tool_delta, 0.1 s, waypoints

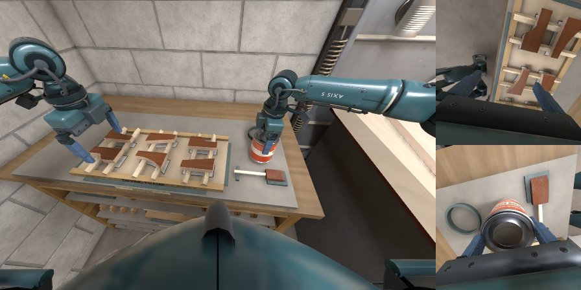R 168 372 376, 0 100 0, -11 0 -99, 84. L -320 289 290, 0 100 0, 12 0 99, 110. Base. Head 0 46. Camera 483, 0 72 69, 100 0 0

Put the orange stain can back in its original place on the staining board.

R507492490500499501490 L500499500500500500500 B500500500 E501500
